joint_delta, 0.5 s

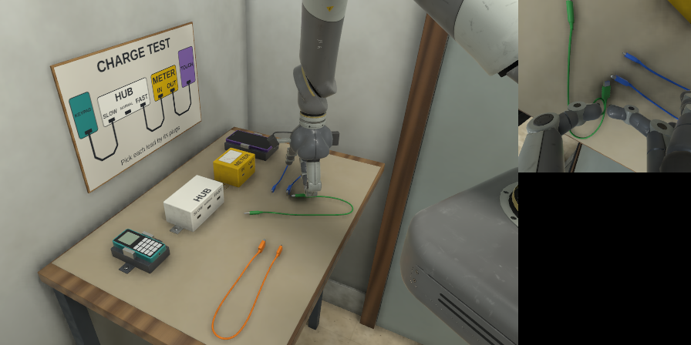R joints -18 52 -27 106 31 40 -20, 573 -27 30, -3 2 -100, 90 -44 -4, 7, tips 0 -17 157, 30 123 158, 0 14 159, -30 121 161. Torso joints 849. Base. Camera -57 481 591, 73 -42 -54, -51 -86 0

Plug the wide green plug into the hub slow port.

R502502502499500501498503t500498501i500502498m500502501r500504496 B500500500
